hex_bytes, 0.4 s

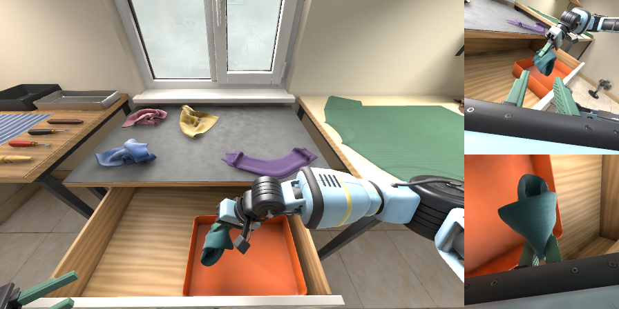R -38 479 189, -56 83 0, -83 -56 1, 11. L -315 390 37, 83 15 53, 55 -17 -82, 40. Base. Head 0 43. Camera 610, 0 68 73, 100 0 0

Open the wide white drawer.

8086E59716F37EF807F329525E6A838CB86D993A39800800800800800
